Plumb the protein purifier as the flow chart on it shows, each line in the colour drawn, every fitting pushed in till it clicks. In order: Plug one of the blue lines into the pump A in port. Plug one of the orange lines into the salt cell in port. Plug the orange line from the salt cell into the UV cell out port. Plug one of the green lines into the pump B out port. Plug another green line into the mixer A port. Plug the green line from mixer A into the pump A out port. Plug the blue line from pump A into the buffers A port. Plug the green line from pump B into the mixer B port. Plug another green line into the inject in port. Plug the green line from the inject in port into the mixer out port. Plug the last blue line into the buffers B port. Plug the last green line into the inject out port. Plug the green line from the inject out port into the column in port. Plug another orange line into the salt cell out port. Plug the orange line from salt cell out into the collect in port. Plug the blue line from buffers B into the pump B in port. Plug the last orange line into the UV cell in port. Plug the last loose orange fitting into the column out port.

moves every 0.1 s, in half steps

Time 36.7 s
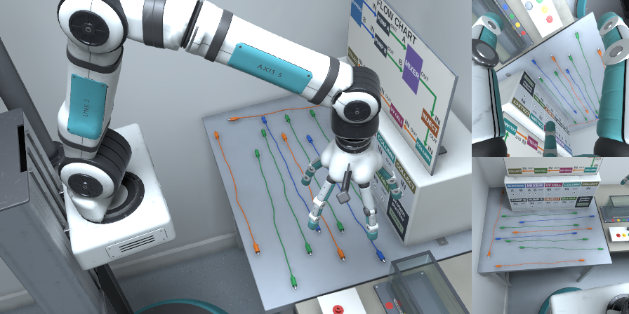C546 R533698405500600500467500594158t500410647i585472647m553573647r447573647l415472647e440597419

R498498499
R498504499
R498516499e500518500
R498532499e498536499
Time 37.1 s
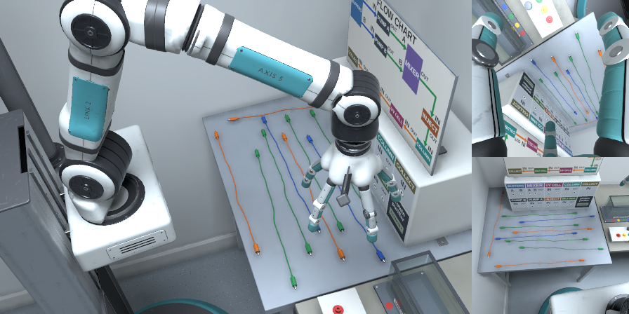C546 R533701405500600500467500594158t500410647i585472647m553573647r447573647l415472647e440598419

R498544499e500544500
R498550499e503542499
R497544497e502540501
R497538497e500540500
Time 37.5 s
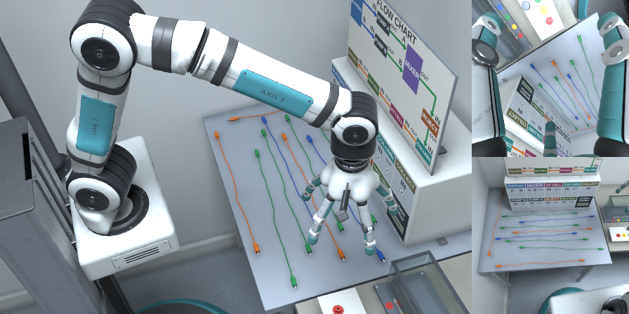C546 R533711405500600500467500594158t500410647i585472647m553573647r447573647l415472647e440608419

R498538499e500540500
R498536499e498540499
R498524499e494538500
hold
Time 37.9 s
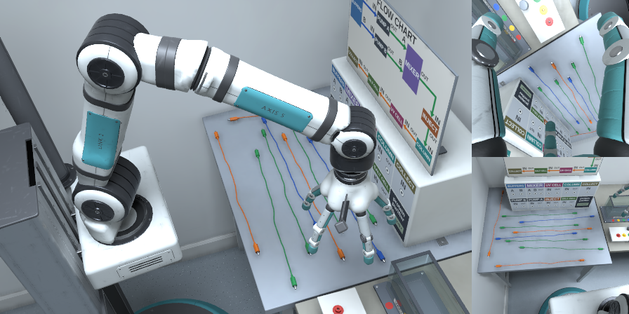C546 R533718405500600500467500594158t500410647i585472647m553573647r447573647l415472647e440616419

hold
hold
hold
hold
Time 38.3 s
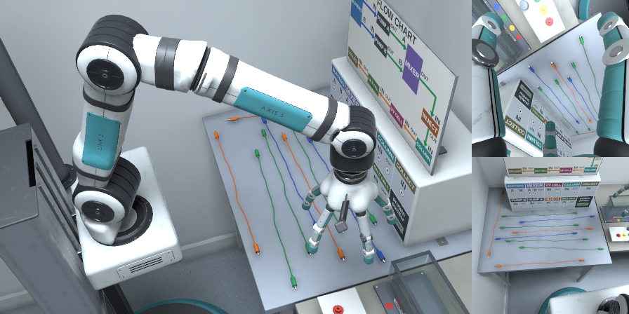C546 R533718405500600500467500594158t500410647i585472647m553573647r447573647l415472647e440617419

R496502511500504500500t500502500i498501500m499498500r501498500l502501500
R497504527502510501500t500506500i494502500m497495500r503495500l506502500
R497510547504518501500t500509500i492503500m495493500r505493500l508503500
R497514566504526501500t500510500i491503500m494492500r506492500l509503500
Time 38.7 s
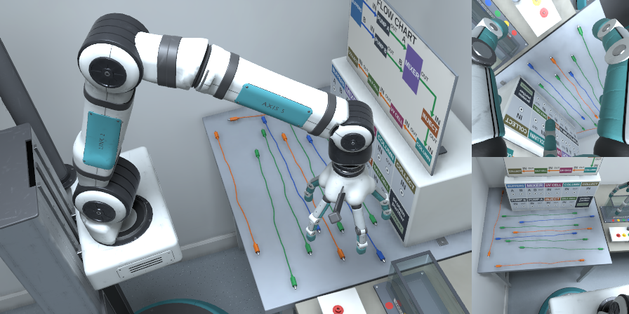C546 R533720413499600502477498597149t500418647i578475647m549566647r451566647l422475647e440617420

R496518583504532501500t500509500i490503500m494492500r506492500l510503500
R495520591504536501500t500507500i490503500m494491500r506491500l510503500
R496522596505538504500t500506500i490503500m494491500r506491500l510503500
R496522596505536504500t500505500i490503500m494491500r506491500l510503500
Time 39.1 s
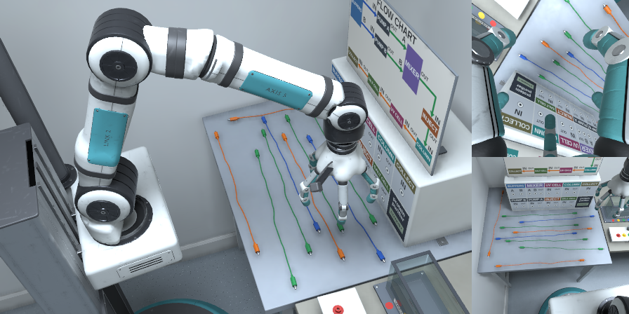C546 R532724431498600504501496600128t500426647i568478647m542557647r458557647l432478647e441617424

R497522592505536504500t500506500i490503500m493491500r507492500l510503500
R495520591505536504500t500507500i490503500m493491500r507491500l510503500
R495520591503536503500t500508500i489504500m493491500r507491500l511504500
R497520592503536503500t500508500i489504500m493491500r507491500l511504500
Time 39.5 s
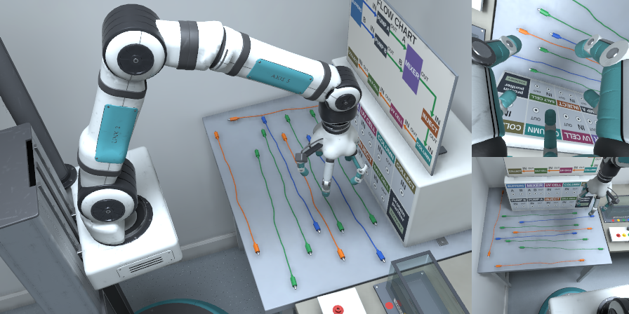C546 R532730454497600507531494595102t500436647i554482647m533545647r467546647l446482647e445619430

R497520592505538504500t500509500i489504500m493491500r507491500l511504500
R496520589505538504500t500509500i489503500m493491500r507491500l511504500
R496518587503536503500t500508500i489503500m493491500r507490500l511503500
R496520587503536505500t500509500i489504500m493490500r507490500l511504500
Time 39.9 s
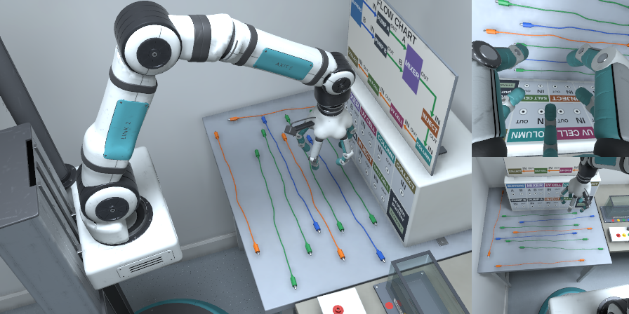C546 R531734475496599510557494582077t500446647i541486647m525535647r475535647l459487647e449622436

R496520587504536506500t500510500i489504500m493490500r507490500l511504500
R495518585505536504500t500511500i489504500m493490500r507490500l511504500
R496516581505538504500t500511499i488504499m493490499r507490499l512504499
R497518579505538504500t500511499i488504499m493490499r507490499l512503499
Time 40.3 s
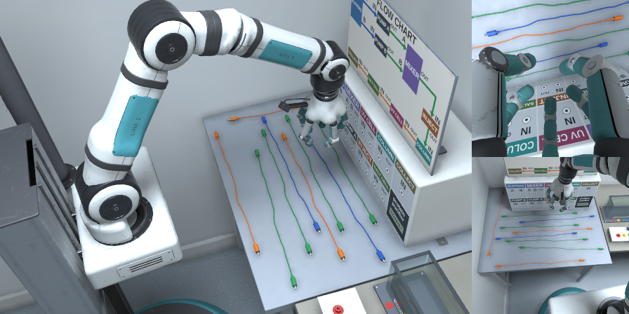C546 R531739494496599514578495562050t500460647i528491647m517523647r483523647l472491647e454626444

R498518577505536504500t500511500i489504500m496495500r504495500l511503500
R496516577504536506500t500511500i495501500m497496500r503496500l505501500
R496516575504536506500t500511500i496501500m497496500r503496500l504502500
R496516575505536504500t500511500
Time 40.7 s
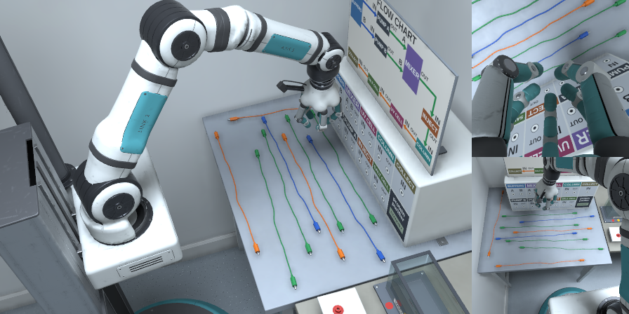C546 R530743511496598517592497539031t500473647i521493647m513518647r487518647l479493647e457630452

R497516573505536504500t500503498i492503497m496494497r504494497l508503497
R496516568504536506500t500512493i479507488m487483488r513483488l521506488
R498520558504536508500t500502500i500500501m500500501r500500501l500499500
R498522546504536508500t500502500i498501499m499498499r501498499l502500499
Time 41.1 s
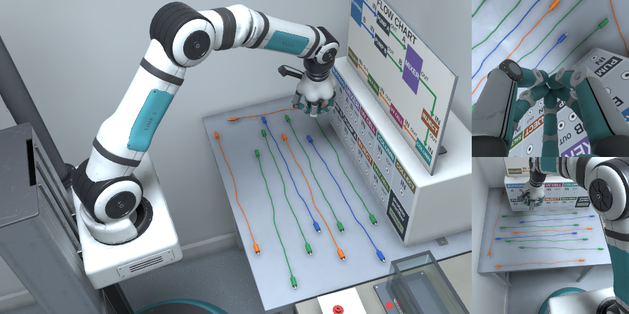C546 R530748526496598520599501512014t500481644i511496643m508511644r492511644l489495643e460636459

R498524525504532508500t500508497i490504493m493490493r507490493l509505494
R499526510502528507500t500497502i506498502m503505502r497505502l494499503
R499520502500522506500t500497502i505499503m503504503r497504503l495499503
R498512499501512504500t500496503i510498505m505508504r495508504l490498505
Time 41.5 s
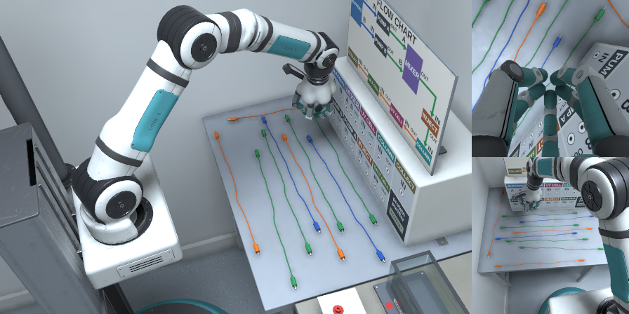C546 R530753529495598521600506493018t500480646i514495645m509513645r491513645l486495645e462640462

R499504497501506503500m503504502r497504502
R499500497500502500500t500500501
hold
hold
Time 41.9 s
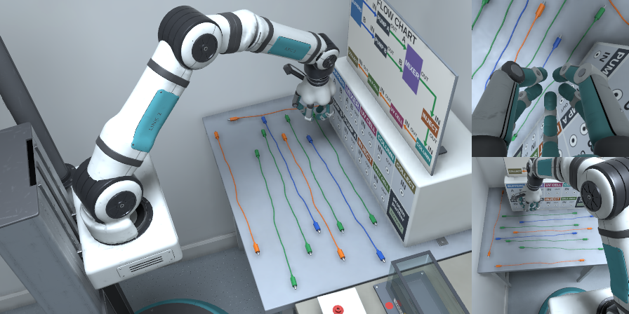C546 R530753529495598522599507491024t500480647i518494646m511516646r489516646l481494647e463640462

hold
hold
R497496495i501500500
hold
R497496495
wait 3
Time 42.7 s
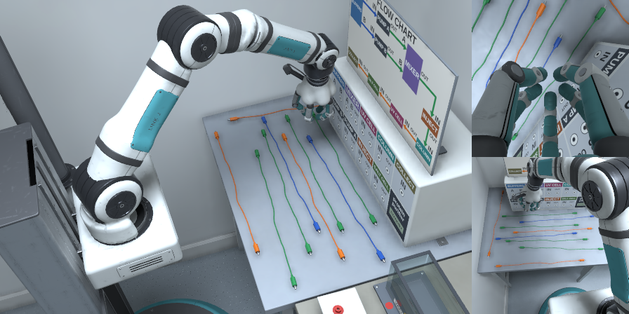C546 R529753529495598522599507491024t500480647i519494646m511516646r489516646l481494647e462640462

R500504500
R499514502500498500500
R498528506
R499538508500496500500
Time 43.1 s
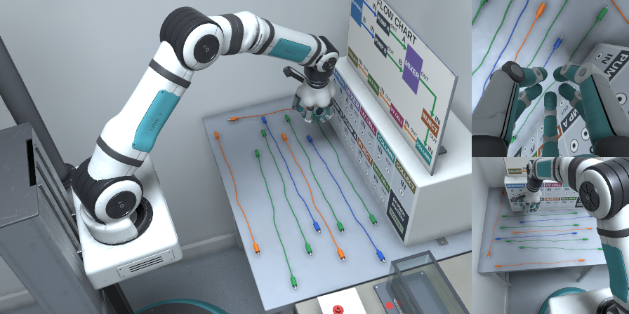C546 R529757530495598521599507492024t500480647i519494646m511516646r489516646l481494647e464642463

R501546511502496501500
R500554513502496501500
R499556515500494500500
R499554515
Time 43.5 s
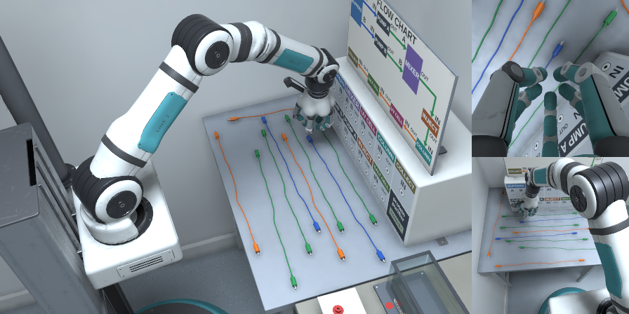C546 R530767533494597521600508495024t500480647i519494646m511516646r489516646l481494647e468649468

R500550513503496499500
R501542511503496499500
R500530506
R499518504
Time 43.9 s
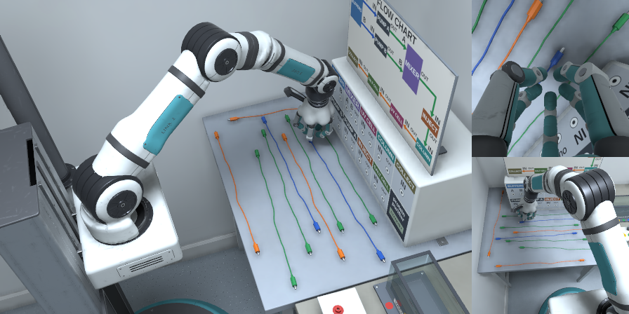C546 R530778536493597522600507498024t500480647i519494646m511516646r489516646l481494647e471655471

R498506499
hold
R499498497500498500500
hold
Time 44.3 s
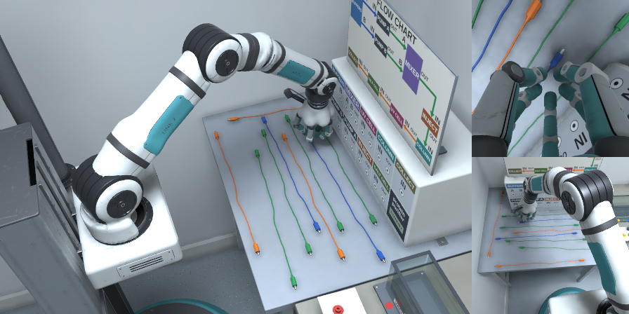C546 R530779536493597522600507499024t500480647i519494646m511516646r489516646l481494647e471656471

hold
R496520513
R494540525501500498500
R494542523
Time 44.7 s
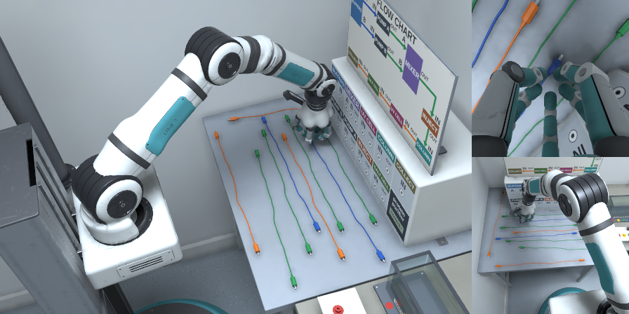C546 R529784539493597521600507499024t500480647i519494646m511516646r489516646l481494647e472660474

R496530513
R496520505
R498516499
R499510497
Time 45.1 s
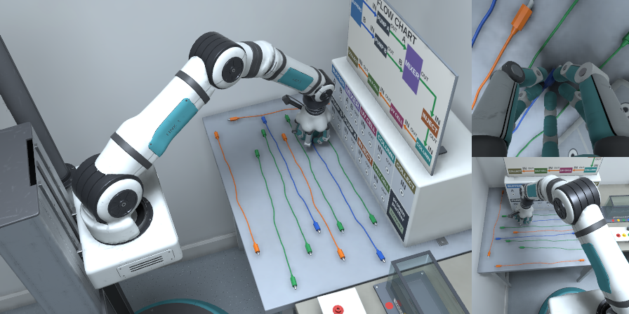C546 R529790541494597521600507499024t500480647i519494646m511516646r489516646l481494647e473664476

R498506499
R497502503
R496500507
R496500507
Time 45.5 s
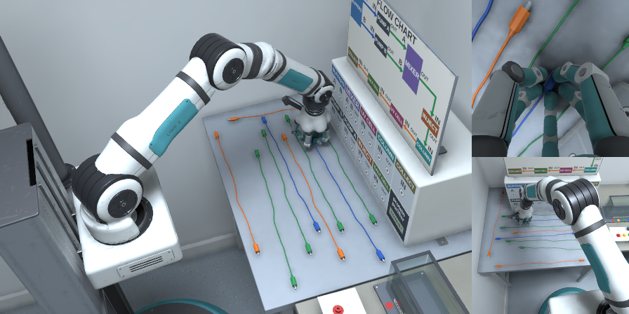C546 R529791543494597522600507499024t500480647i519494646m511516646r489516646l481494647e473665477

R496500505502500501500t500502500i500500501m499499500r500499500l502501500
R498500499513500504500t500501500i499500500m500499500
R499500496525500508500t500504498i495502498m497496498r503496498l506502497
R501498492530500510500t500505497i493502496m496494496r504494496l507502496
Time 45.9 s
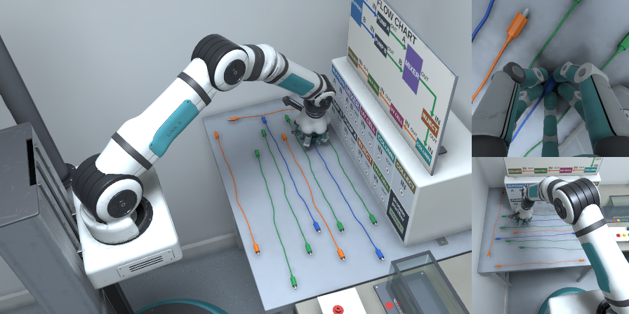C546 R528791544491595530600510500021t500481646i518494646m511515646r489515646l483495646e474665475

R501498492531500508500t500505498i493502497m496494497r505494497l507502497
R500494494523500506500t500504499i493502497m497496498r504494497l506502497
R500490494515500505500t500501500i494502497r503496498l505502498
R501488496509500503500t500502499i491503496m498498499r503494497l506503497
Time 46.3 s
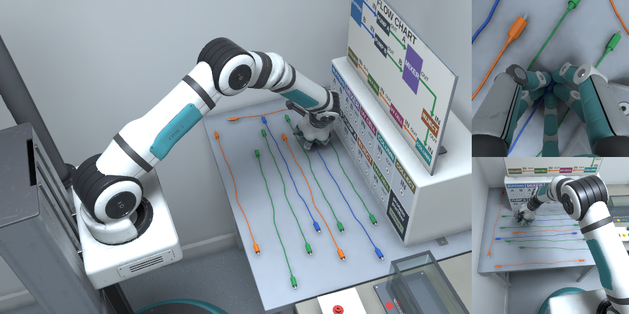C546 R528791543486587546599515502011t500487644i518494646m507510643r491513645l486495645e477665471

R501490496i491503495m498497498r504494496l507503496
R499486497504500501500
R499480497508500503500
R499470496514500503500
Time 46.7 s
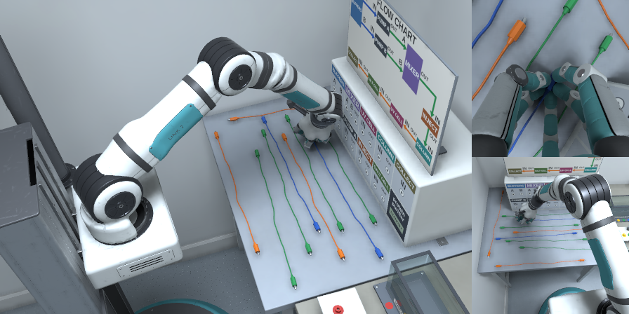C546 R528788543485585550599516503010t500487644i517494646m507509643r492512644l486495645e478664469

R500466494516500503500
R500476494509500503500
hold
hold
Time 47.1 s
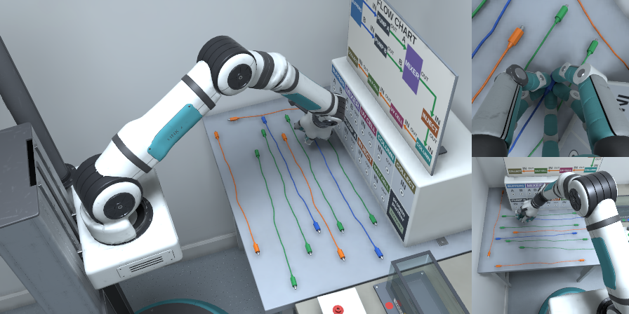C546 R529783543483581556598518504010t500488644i517494646m507509643r492512644l487495645e478661467

hold
R499494497500504500500
R499492496497510501500
R498488493496520501500
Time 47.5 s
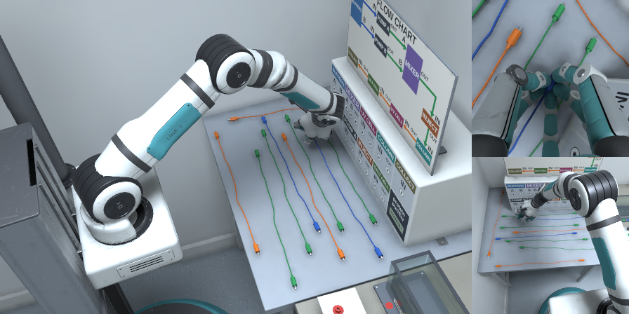C546 R529783542486582556598518498010t500488644i517494646m507509643r492512644l487495645e477660467

R499486491494528500500
R500482487492532499500
R501484484492534499500
R503486480494536500500
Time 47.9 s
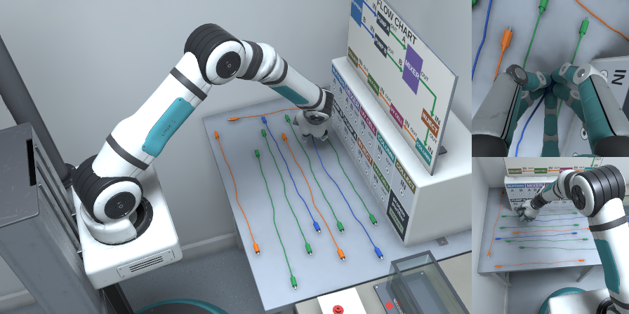C546 R530780540500585553595517473010t500488644i517494646m507509643r492512644l487495645e473653466

R506488477494538500500
R506490475494538500500
R504492474496538501500
R506496475496538499500
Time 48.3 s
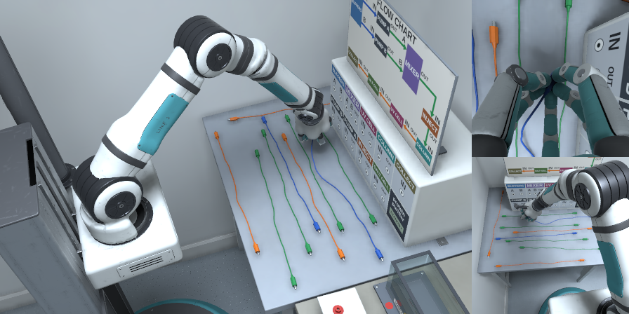C546 R531778534514587548583516446010t500488644i517494646m507509643r492512644l487495645e469647465

R509498473497538497500
R509502473499538497500
R510506476499538497500
R511508480499536497500
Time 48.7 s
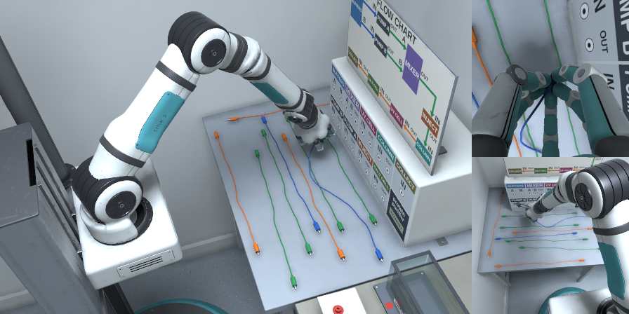C546 R534779529528587540564514424010t500488644i517494646m507509643r492512644l487495645e466645465

R512508483500536494500
R511508487501538492500
R511506491503538492500
R511504497505536491500
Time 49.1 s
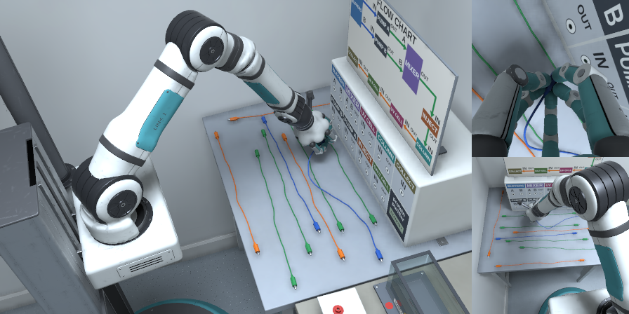C546 R538781527543585531541513409010t500488644i517494646m507509643r492512644l487495645e465646468

R515502501508534490500
R514500503510534489500
R514500503511534487500
R512500502511532487500
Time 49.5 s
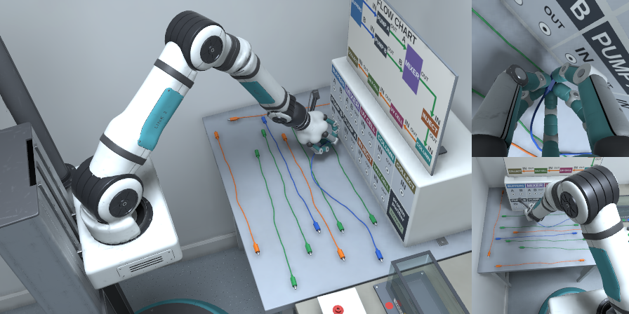C546 R542782528557578524518517403010t500488644i517494646m507509643r492512644l487495645e464648472

R509502503508528488500
R508502501507520492500
R504498499504512495500
R503496499503506497500
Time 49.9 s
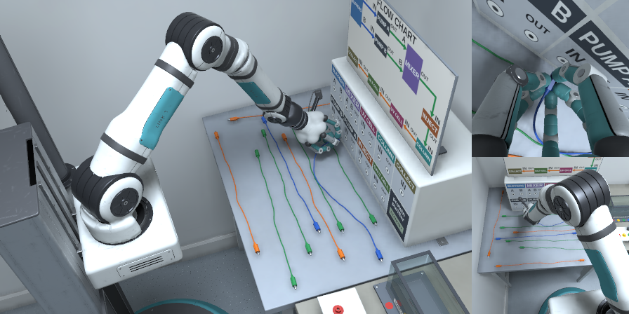C546 R544782529564574519505520402010t500488644i517494646m507509643r492512644l487495645e463651475

hold
hold
R507502498500502500500t500503498i488504493m496496497r505492495l509504495
R515504501t500508495i481507488m492491492r509487491l515506490
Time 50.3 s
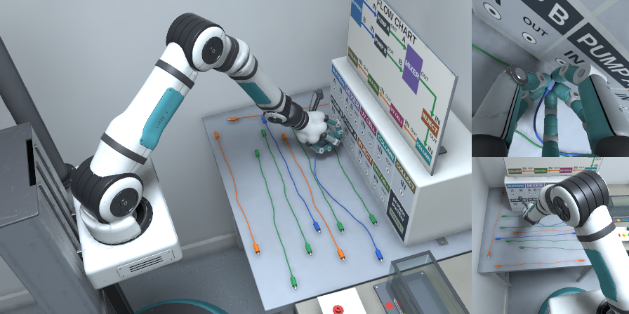C546 R545782529565574519504521402009t500488643i517494646m507508643r492512644l487495645e463652476

R516502501497502501500t500509494i479507486m491489491r510485489l517507488
R513496500i479508486m491489491r510485489l518507488
R508496501500500500500
R506498500501500496500
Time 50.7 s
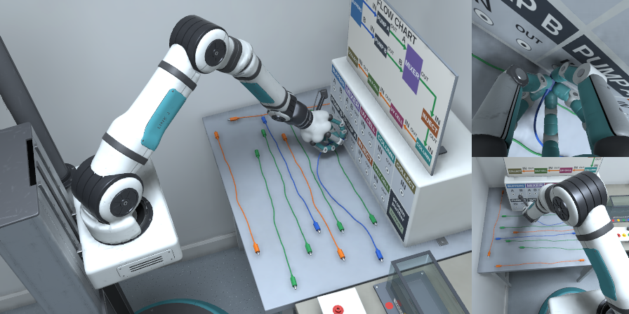C546 R547783529564574518504520402007t500490642i517493646m507508642r493511644l487495644e465653476

R504498499504500487500t500507496
R501500498508500475500
R501500498508500469500
R500498500508500469500
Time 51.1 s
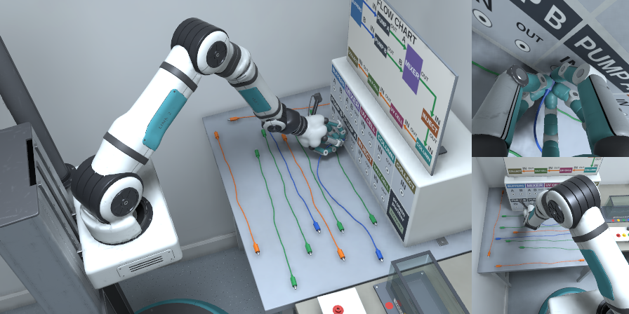C546 R548783529576561521507523403006t500490642i515494645m506507642r493511644l487495644e465656478

R500496500511502468500
R502500501511502468500t500503498i490504494m495494495r506490493l512505493
R503502499509500467500t500499501i497502498m498499499r502494497l506503497
R503500499509500467500t500497502i500501500m500501501r500497499l503502499
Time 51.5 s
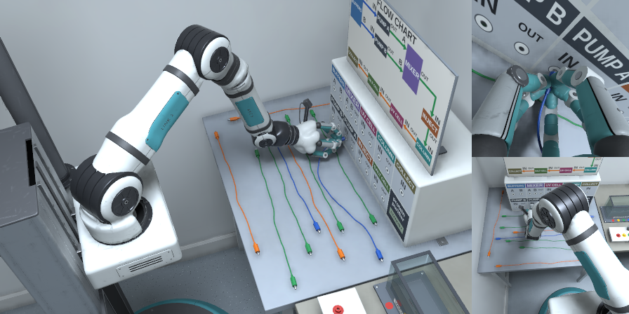C546 R547784529588541524513527405007t500489643i511496643m506508642r493511644l488494644e465663483

R504500499509500467500m500501501
R506500500509500472500
R510498501506500481500
R512496502
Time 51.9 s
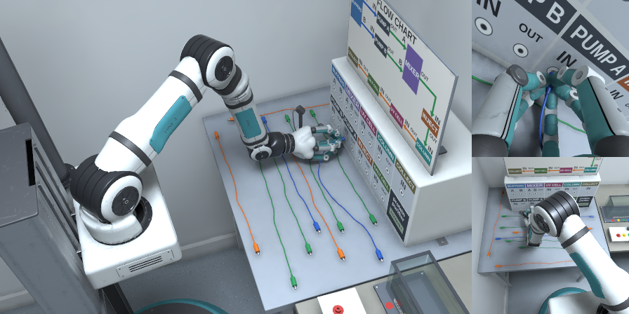C546 R547784529593525525517529406009t500488644i512496644m507509643r493512643l487494644e466672487

Ri497501499m499499499r501496499
Rt500501499i496501498m498498498r502495498l506504497
Rt500502499i495502497m497497498r503494498l507504496
Rt500503499i494502497m497496498r503493497l508504496
Ri494503496m496495497r504492496l509505495
R506492500t500504498i493503496m495495496r504491496l510505495
R504492499t500505497i492503495m495493495r505490495l511506494
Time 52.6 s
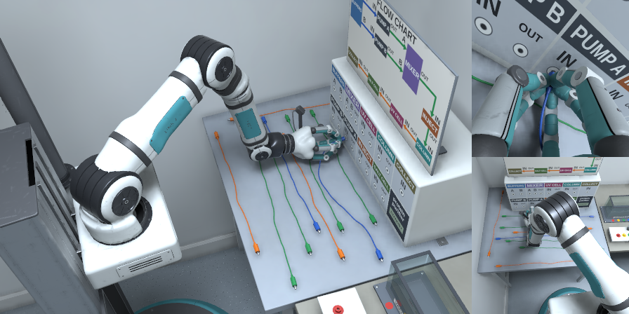C546 R547784529593525525517530406008t500488644i511496643m507508643r494511643l488494644e466672487

R506494500500500500500t500506497i491503494m494492494r506490494l512506493
R508494501t500507496i490504493m493492493r506489493l513507492
R512494502i489504493m492491493r507488493l514507492
R516494501t500508495i488504492m492490492r507487492l515507490
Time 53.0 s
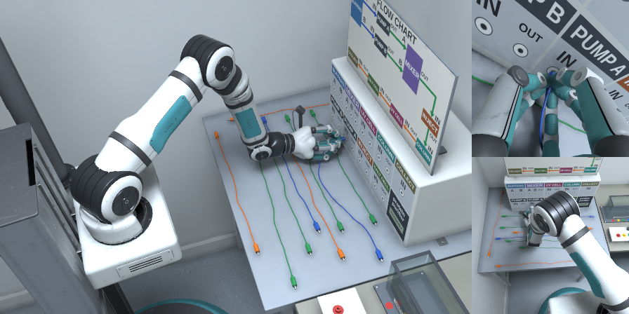C546 R547784529593526525517529406007t500489643i510496643m507508643r494511643l488494644e466672487

R520494503i487505492m491489491r508486491l516508490
R523494506t500509495i486505491m491488491l517508489
R525494506t500510494i485505490m490487490r509484489l518508488
R530494506i485505489m490486489l519509487
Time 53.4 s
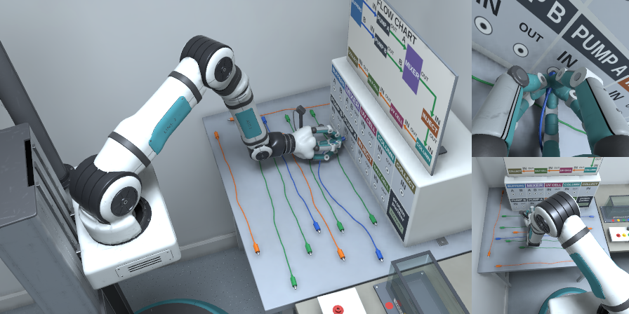C546 R547784529593526525517529406006t500489643i510497643m506508643r495511643l489494644e466672487

Rt500511493i484506488m489486488r510482488l520509486
R529494508t500512493i483506488m489485488r511482487
Rt500512492i482506487m488484487r511481486l522510485
Rt500513492i481506486m488483486r512480485l522510484
Rt500514491i480507485m487483485r512479484l523511483
Ri479507484m486482484l524511482
R530494506502500501500t500515490i478507483m486481483r513478483l525511481
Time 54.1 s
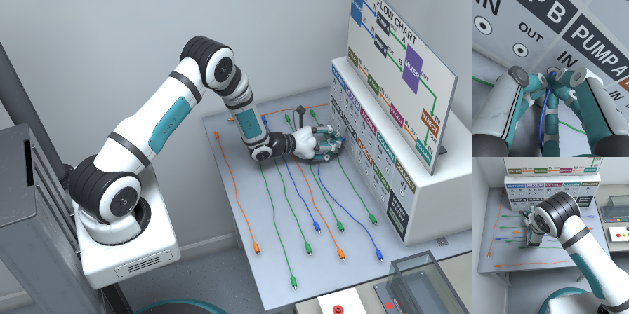C546 R547784529593526525518529406006t500490643i509497642m506508642r495511643l489494644e467672487

R524492504499500508500t500516489i478508482m485481482r514477482l526512480
R520490504497502514500i477508481m485480481r514476480l527512478
R526492504498502512500t500517488i476508480m484479480
R534496507t500515489i478507482m486481482r513478482l525511480
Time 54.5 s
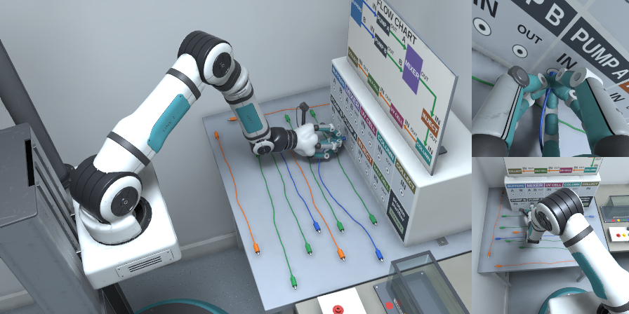C546 R548783530591534525515529405005t500490643i509497642m506508642r495511642l489494644e466668485

R532498506t500512492i483506487m489485487r510482487l520510485
R532498506501500498500t500508495i488504492m492489492r507486492l516508490
Rt500504498i493503496m495494496r504491496l510506494
R530500506
Rt500505497i492503495m494493495r505489495l512507493
